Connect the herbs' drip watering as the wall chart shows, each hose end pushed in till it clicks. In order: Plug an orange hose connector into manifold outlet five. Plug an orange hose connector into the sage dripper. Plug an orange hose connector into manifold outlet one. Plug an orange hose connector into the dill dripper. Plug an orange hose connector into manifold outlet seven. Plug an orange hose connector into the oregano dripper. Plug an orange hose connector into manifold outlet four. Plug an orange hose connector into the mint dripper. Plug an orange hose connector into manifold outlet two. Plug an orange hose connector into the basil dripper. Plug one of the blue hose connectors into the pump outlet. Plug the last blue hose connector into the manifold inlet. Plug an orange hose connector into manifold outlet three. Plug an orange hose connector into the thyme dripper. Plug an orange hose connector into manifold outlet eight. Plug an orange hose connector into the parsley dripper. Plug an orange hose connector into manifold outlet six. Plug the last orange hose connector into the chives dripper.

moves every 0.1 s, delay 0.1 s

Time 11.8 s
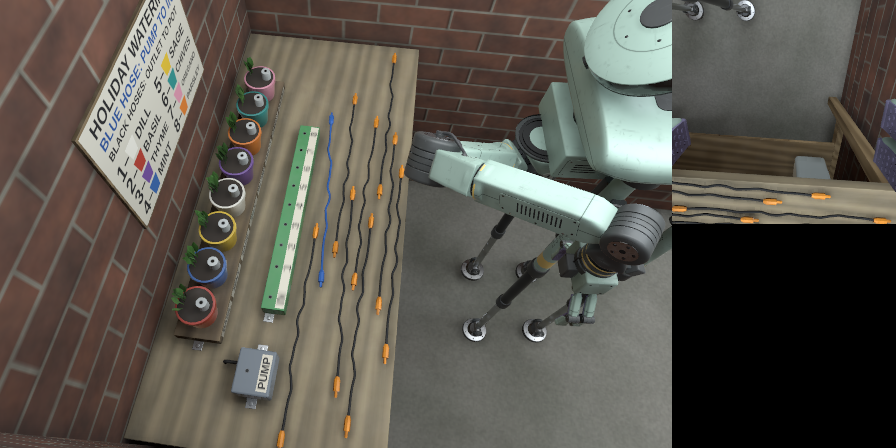C563 R612718324500600500494500400120e549689381

hold
B500503499
B500510496
B501519492
B501527488
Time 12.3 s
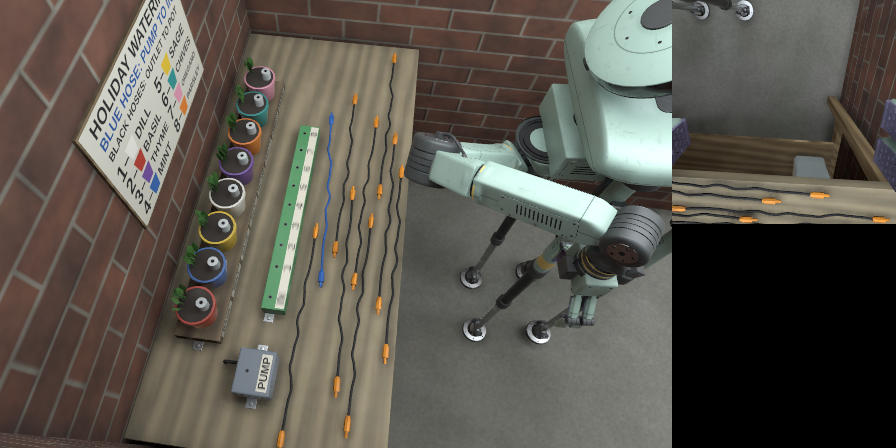C563 R610718321500600500493500400120e549689379

B501532486
B502535485
B502534485
B501530487
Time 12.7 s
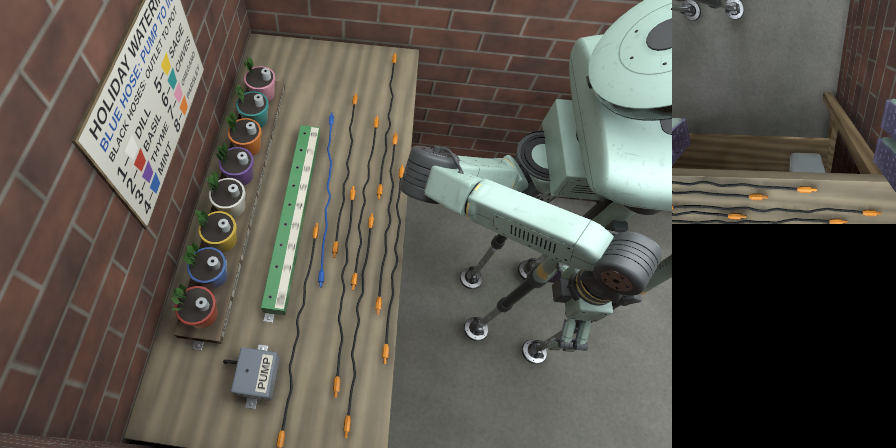C563 R605718309500600500488500401120e546689370

B501522490
B501514494
hold
hold
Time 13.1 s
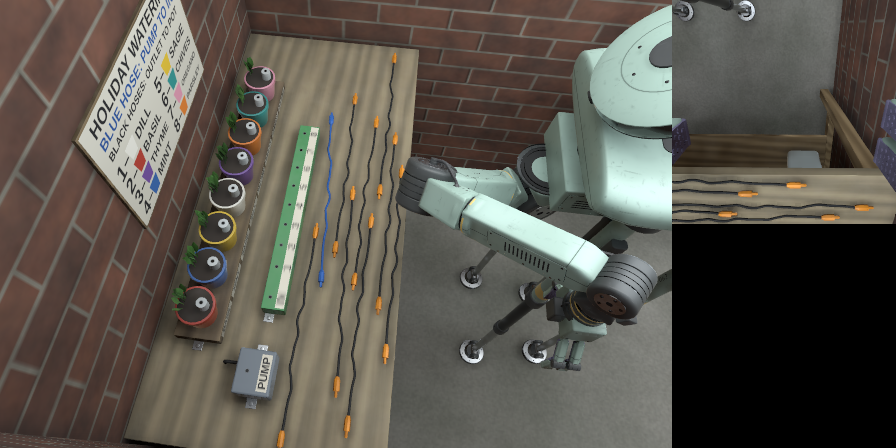C563 R602718304500600500486500401120e544689366

hold
hold
hold
hold
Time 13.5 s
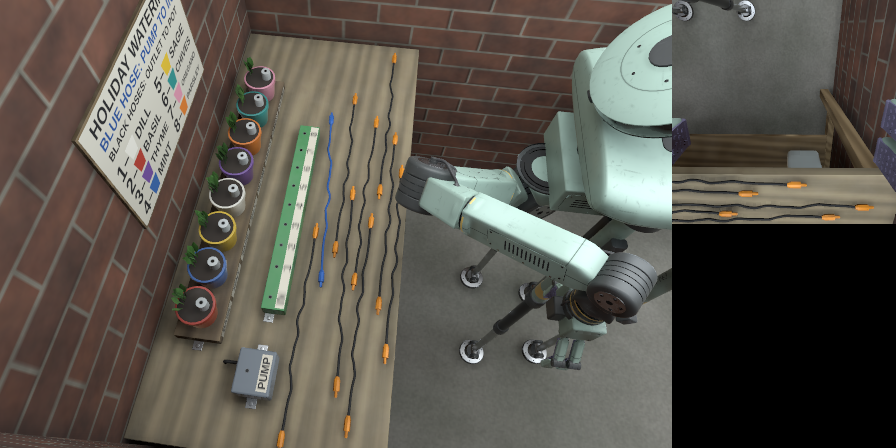C563 R602718305500600500486500401120e545689366

hold
R500503500
R500509500e500509500
R500517500e500518500
R500523500e500523500
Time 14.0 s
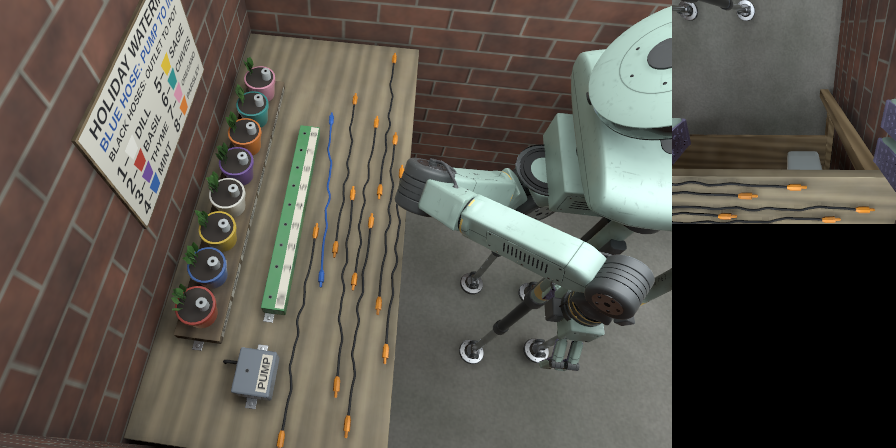C563 R602721305500600500486500401120e544691366

R500528500e499524500
R500525500e499523500
R500522500e499522500
R500518500e500520500
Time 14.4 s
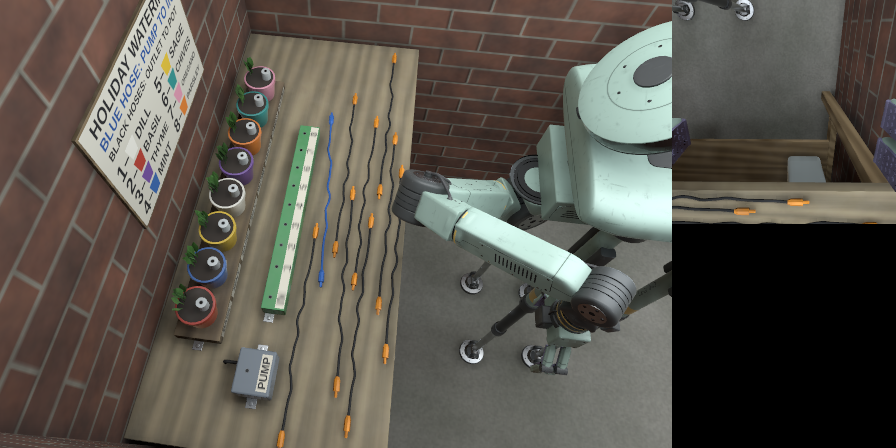C563 R602732305500600500486500401120e544703366

R500521500e500521500
R500520500e500520500
R500517500e501518500
R500510500e502514500
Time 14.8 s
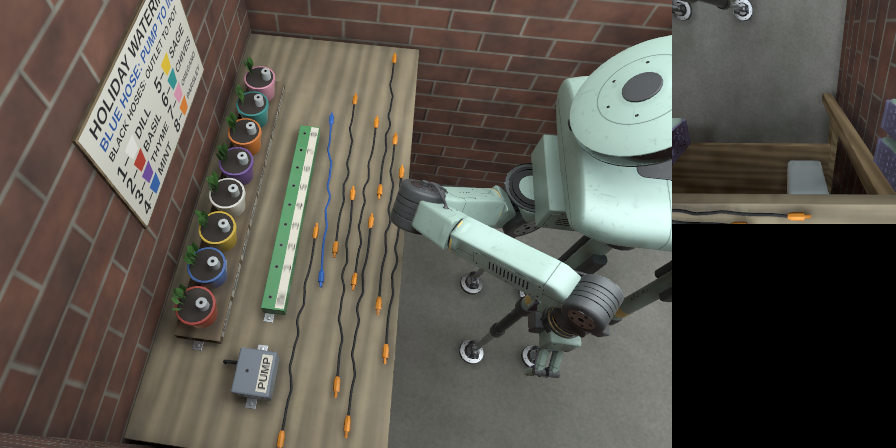C563 R602740305500600500486500401120e544709366

hold
hold
hold
hold
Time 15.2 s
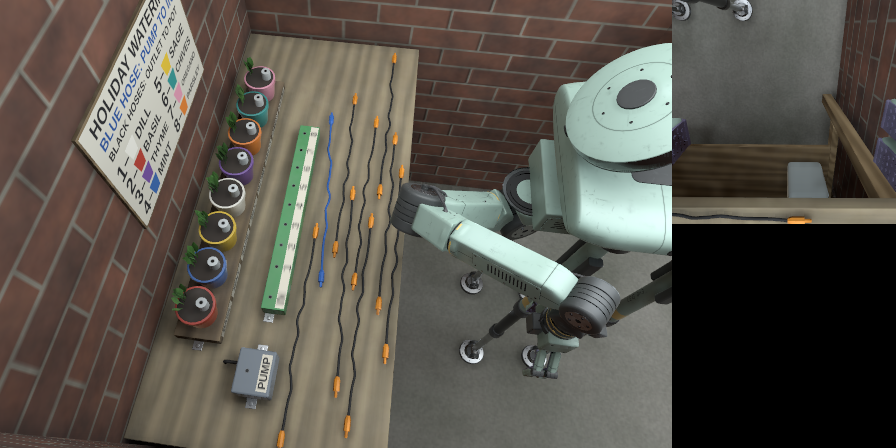C563 R602741305500600500486500401120e544713366

hold
R492501505500503500460
R482503512500506501460
R470504520500510501460
R462505526500514501460
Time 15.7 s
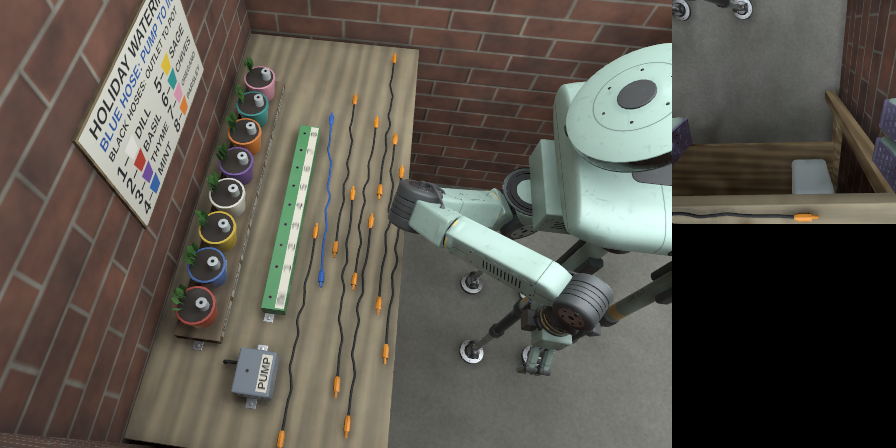C563 R599742307499600500482500402116e543714370

R457506529501516501460
R455506531501516502460
R455506531501516502460
R456506531501516502463
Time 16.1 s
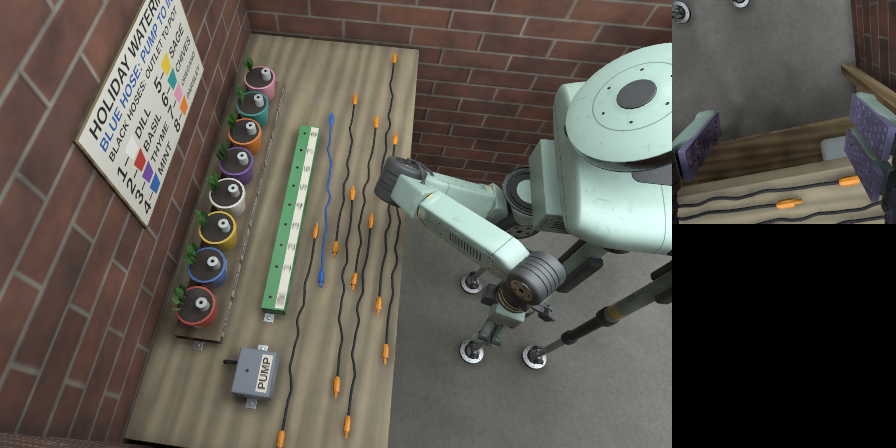C563 R581745319498600500461500408082e537719388

R455506532502516502500e502506549
R456506530502516501500e509499549
R455506530502516502500e511500546
R455506531502516502500e516496545
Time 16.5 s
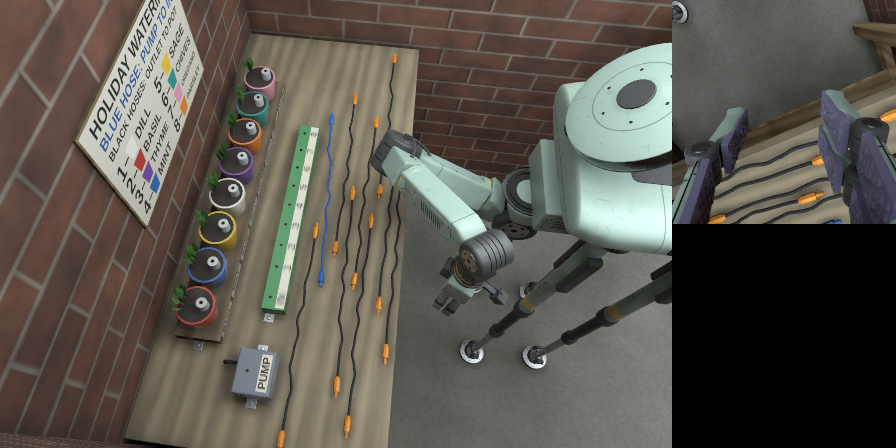C563 R560747334497600503438500422045e539722414

R456506530501516502500e517496539
R455505530501516502500
R456506531502516501500
R456506530502516501500e517494525
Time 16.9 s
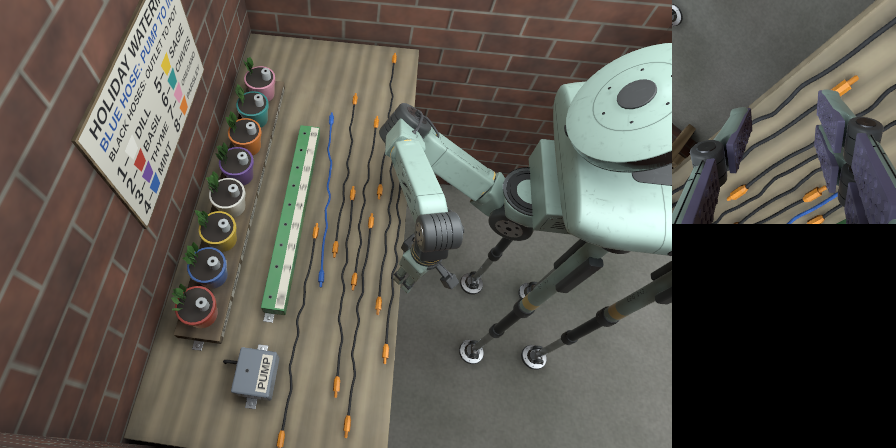C563 R543750346496600505423500437046e544722426

R455506531502516502500e519491523
R456505530502515502500e512498517
R455506530502516501500
R456507530502516501500
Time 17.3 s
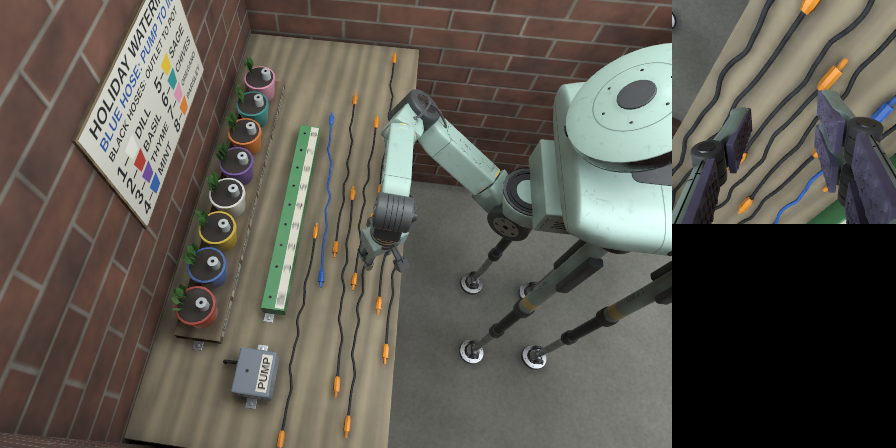C563 R524752359496600509410501457046e549721436

R455507531502516502500
R456507530502516502500
R456508530502518501500
R457510528502518501500
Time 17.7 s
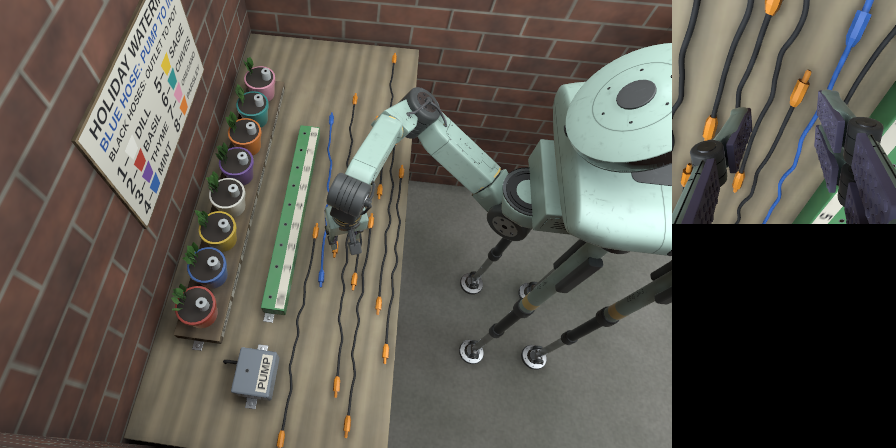C563 R502755374499599513401501483046e550724438

R464513523502517501500
R472514518502516501500
R484512509502512501500
R494509502501508501500
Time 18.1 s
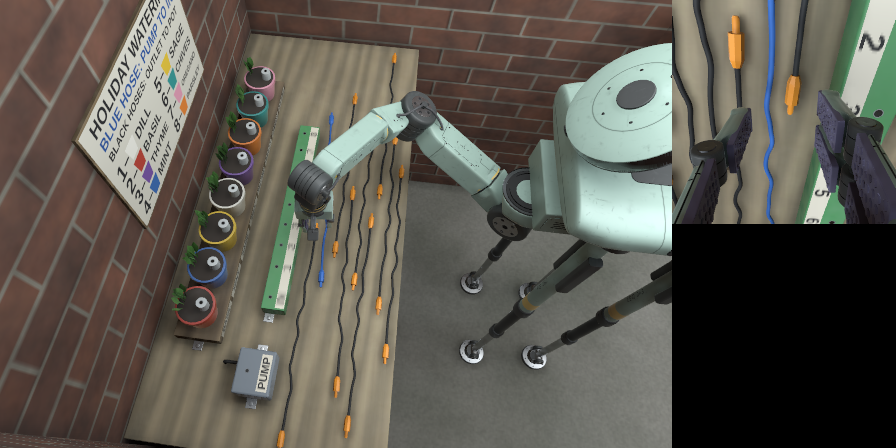C563 R489761384502599515400501508046e548726437

R499505499
R500502499
hold
hold
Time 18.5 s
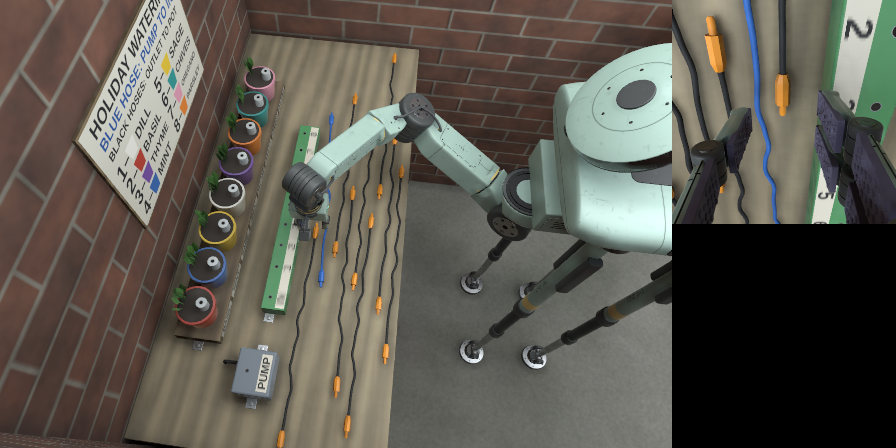C563 R488763384502599515401500513046e548726437

R500505499500500500473
R500511498
R500518498
R501522497500501500500
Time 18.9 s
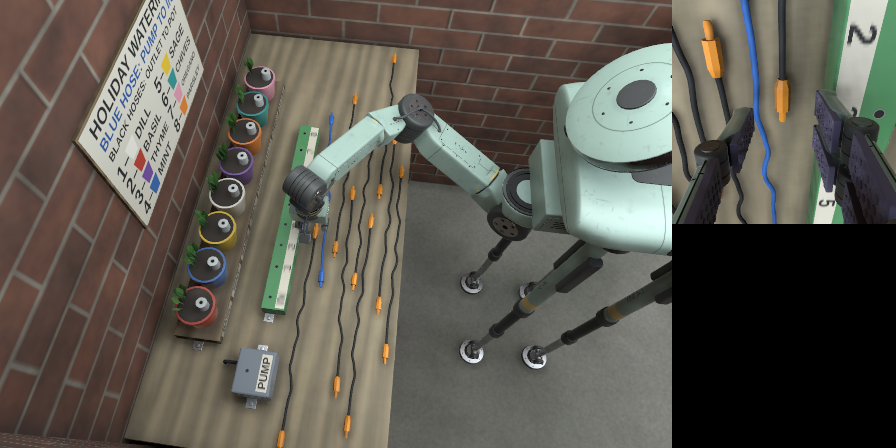C563 R488766384502599516401500513039e547727437

R501523498
R500521498
R500517499
R500511499
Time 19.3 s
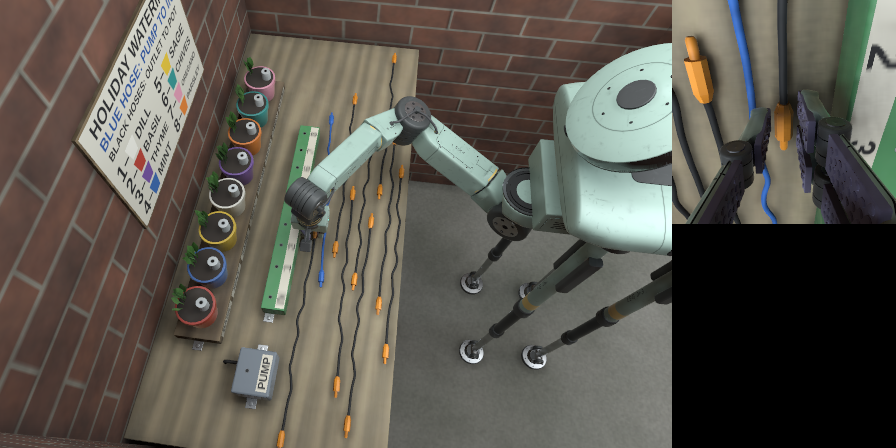C563 R488776383503599516401500514019e546732439

R500507499
R500505500
R500503500
hold
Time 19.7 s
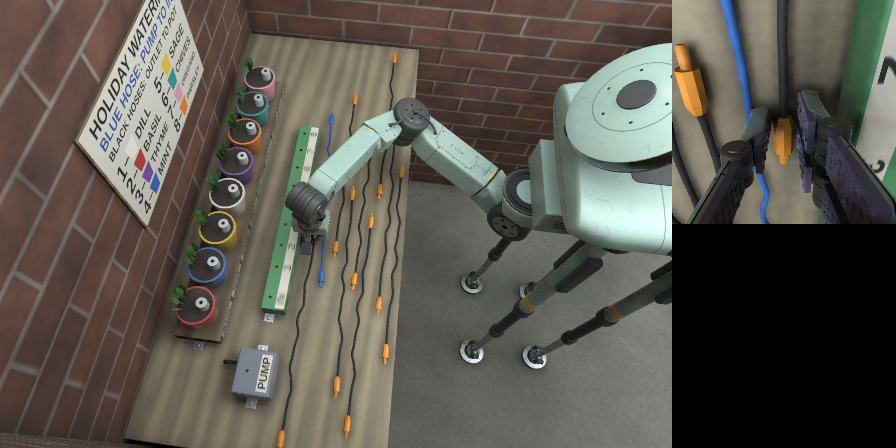C563 R488778383502599516401500514019e546733439

hold
R500500500500500500481
hold
hold
hold
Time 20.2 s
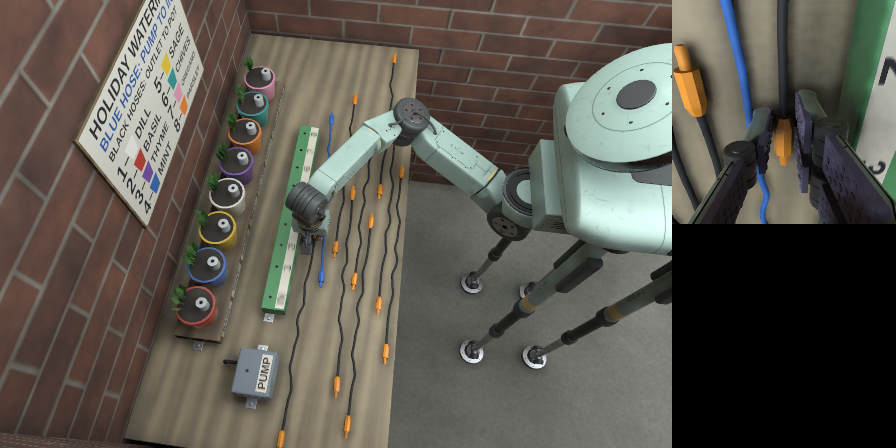C563 R488778383502599516401500514015e546733439

hold
hold
hold
hold
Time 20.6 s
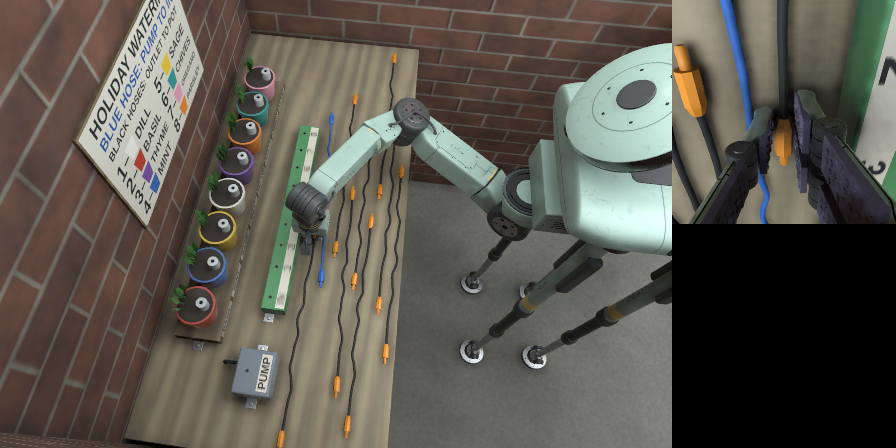C563 R488778383502599516401500514014e546733439

hold
hold
R500498500498503501500
R500495500495506501500
R500492500492510501500
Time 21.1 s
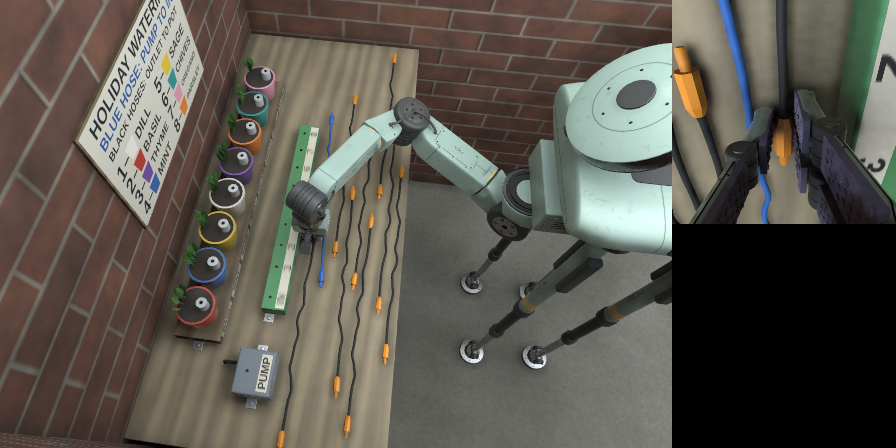C563 R488778383502599514401500517014e547733440

R500489499490513502500
R500488499489514503500
R500488499489514504500
R499488499489515505500
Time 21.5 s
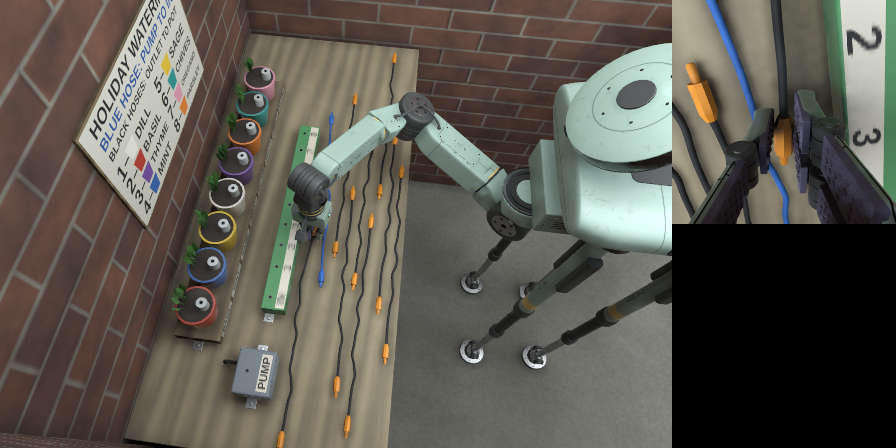C563 R488772382499600497407500537014e551734446

R500487499489516505500
R500488500489515506500
R499489502489515507500
R499490503490515507500
